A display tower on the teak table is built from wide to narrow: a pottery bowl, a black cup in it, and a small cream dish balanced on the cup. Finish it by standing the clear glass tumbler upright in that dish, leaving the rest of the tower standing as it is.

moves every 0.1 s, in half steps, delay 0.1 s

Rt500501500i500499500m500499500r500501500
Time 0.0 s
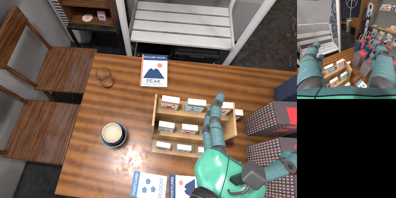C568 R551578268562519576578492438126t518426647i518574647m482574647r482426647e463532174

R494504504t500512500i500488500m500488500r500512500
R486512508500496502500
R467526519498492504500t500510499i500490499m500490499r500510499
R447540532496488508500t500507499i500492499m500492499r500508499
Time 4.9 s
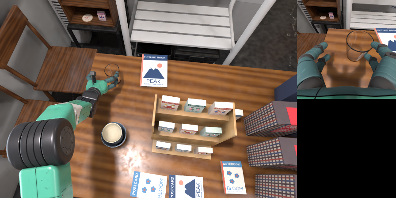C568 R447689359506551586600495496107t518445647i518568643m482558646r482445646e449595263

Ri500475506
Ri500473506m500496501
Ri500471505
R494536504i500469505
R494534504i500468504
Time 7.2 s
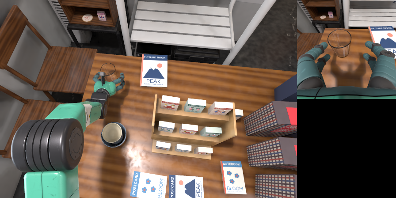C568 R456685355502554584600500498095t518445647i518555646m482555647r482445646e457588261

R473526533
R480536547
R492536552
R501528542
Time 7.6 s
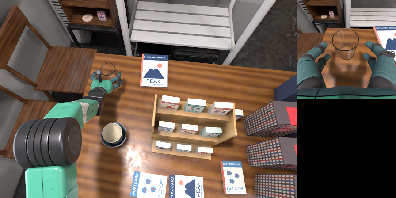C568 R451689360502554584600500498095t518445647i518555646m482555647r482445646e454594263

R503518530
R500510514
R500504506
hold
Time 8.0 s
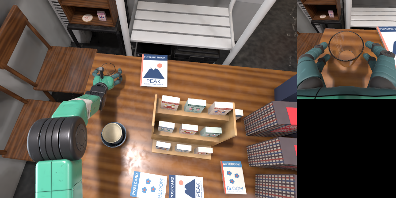C568 R451693367502554584600500498095t518445647i518555646m482555647r482445646e454601266

hold
hold
Rt500506500i500495500m500496500r500506500
hold
Ri500495500m500496500
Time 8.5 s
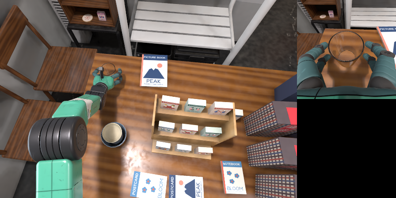C568 R451693367502554584600500498090t518448647i518553646m482553647r482448646e454601266

Ri500495500m500496500r500506500
Ri500495500m500496500r500506500
Rt500501500i500495500m500496500r500506500
Rt500503500i500495500m500495500r500505500
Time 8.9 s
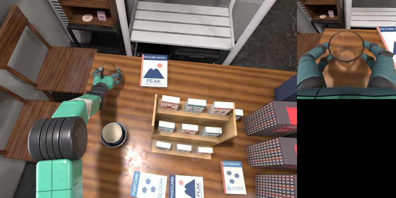C568 R451693367502554584600500498080t518451647i518547646m482548647r482455646e454601266

Rt500504500i500495500m500495500r500505500
Rt500504500i500495500m500495500r500505500
Rt500503500i500495500m500495500r500505500
Rt500504500i500499500m500495500r500500501
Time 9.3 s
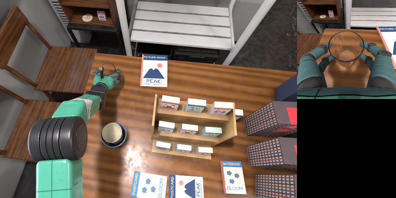C568 R451693367502554584600500498072t518455647i518542646m482543647r482459646e454601266

Rt500505500m500495500r500499500
Rt500505500m500499500
Rt500501500i500498500m500498500r500502500
Rt500507499i500488499m500489499r500511499
Rt500513498i500479497m500479496r500521497
Rt500518497i500474495m500474494r500525495
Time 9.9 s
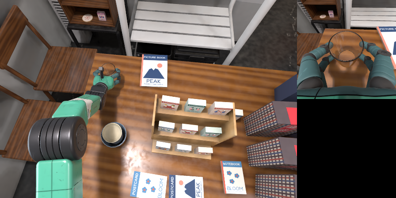C568 R451693367502554584600500498066t518459647i518541646m482540647r482460647e454601266

R500500500m500475495r500525495
R500496500m500476495
R500488500
R500468498
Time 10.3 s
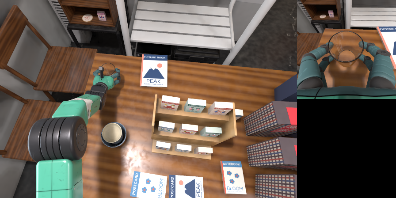C568 R451693367502554584600500498064t519459646i518539646m482539646r482460646e454601266

R500444498502502500500
R500420492502504500500
R503406482500510500500
R503396468500516500500
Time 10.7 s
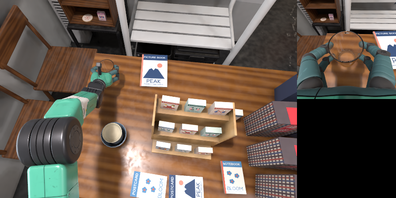C568 R451682366503554584600500496064t519459646i518539646m482539646r482460646e454594263

R506396452500522500500
R508410432500526500500
R511426418500530500500
R513444404500532500500
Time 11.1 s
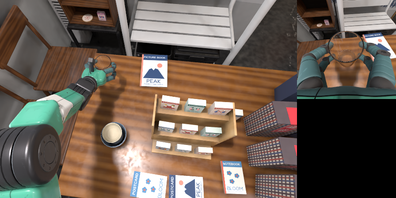C568 R453664356515554583598500482064t519459646i518539646m482539646r482460646e451577254

R513460394500534500500
R516476388500534498500
R516488386498534498500
R516496386498534500500
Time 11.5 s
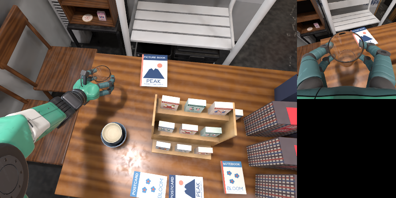C568 R456657336533553578592500461064t519459646i518539646m482539646r482460646e446564243

R516500386500534500500
R518500387500532500500
R516502386500530500500
R518500389500526500500
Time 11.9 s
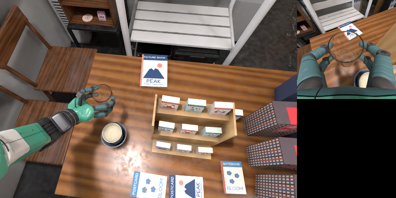C568 R459656314548554570582500443064t519459646i518539646m482539646r482460646e442558236

R518502387500524498500
R515504398500518498500
R513508412
R510512434
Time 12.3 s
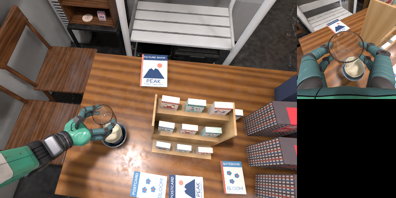C568 R462657294557553563574500432064t519459646i518539646m482539646r482460646e438554229

R507514458
R503512480
R500510494
hold
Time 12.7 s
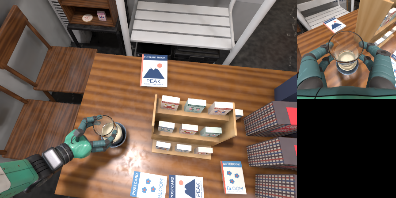C568 R463659286557553562573500432064t519459646i518539646m482539646r482460646e436553228

hold
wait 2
R500504498
R500510498498500502500
R502520500
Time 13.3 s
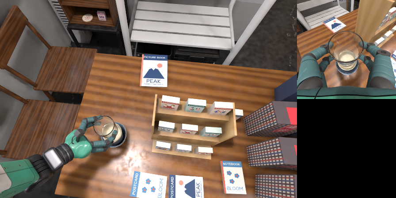C568 R463660286557553562573500432064t519459646i518539646m482539646r482460646e436554228

R504528502496500504500
R502536502
R502538500
R500532500
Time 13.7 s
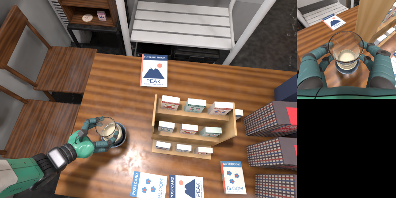C568 R464665286556556561573500432064t519459646i518539646m482539646r482460646e436557232

R500524498
R500514500
R500510498
R500504500
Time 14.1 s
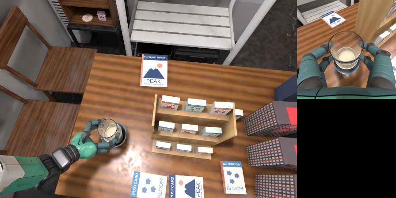C568 R464671286556556561573500432064t519459646i518539646m482539646r482460646e434561236

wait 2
R500502500t500508499i500488499m500488499r500513499
Rt500501500i500500501m500500501r500501500
Rt500498500i500502500m500502500r500498500
Rt500496500i500504500m500504500r500496500
Rt500490500i500510499m500511499r500490500
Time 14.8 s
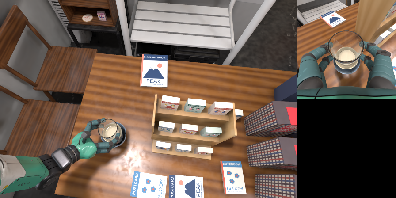C568 R464671286556556561573500432069t519457647i518542647m482541647r482458647e434562236

Rt500487500i500513500m500514500r500487500
Rt500492500i500510500m500510500r500490500
Ri500505500r500495500
Rr500499500
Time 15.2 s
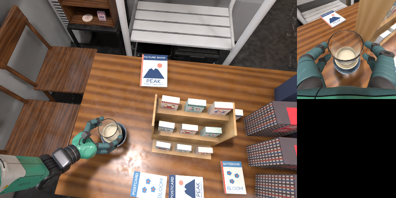C568 R464671286556556561573500432092t519446647i518554647m482554647r482446647e434562236

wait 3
R498498498
R494494494
R487486484
R477476475
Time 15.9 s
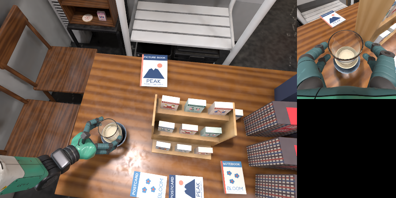C568 R463670285556556561573500432092t519446647i518554647m482554647r482446647e433561235

R465464465
R457452455
R454442448
R454436446
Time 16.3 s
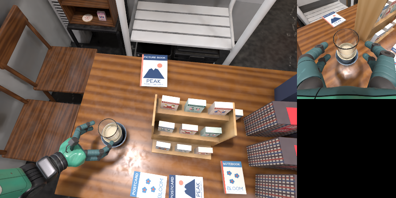C568 R456663279556556561573500432092t519446647i518554647m482554647r482446647e430556228

R457438453
R465446463498502500500
R475460473
R483474483
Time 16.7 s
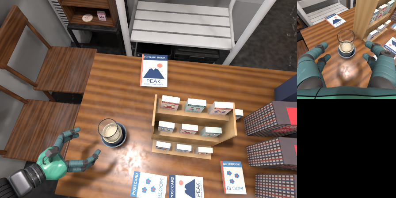C568 R449652270556556560573500432092t519446647i518554647m482554647r482446647e430547213

R490486490500500500500
hold
R500498500
hold
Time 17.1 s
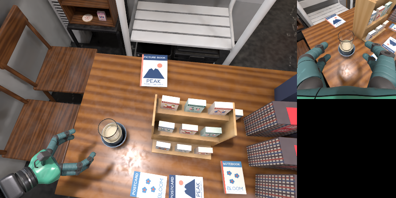C568 R447649268556556560573500432092t519446647i518554647m482554647r482446647e431544208

hold
hold
hold
hold
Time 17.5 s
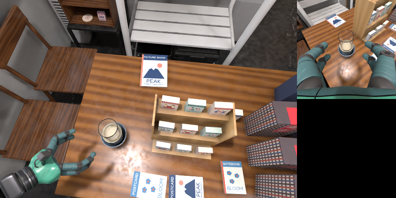C568 R447649268556556560573500432092t519446647i518554647m482554647r482446647e431544208

hold
hold
hold
hold
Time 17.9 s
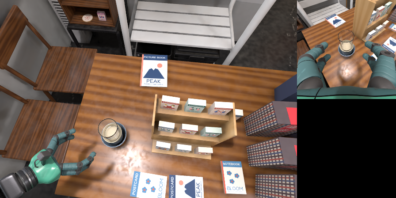C568 R447649268557556560573500432092t519446647i518554647m482554647r482446647e431544208

done
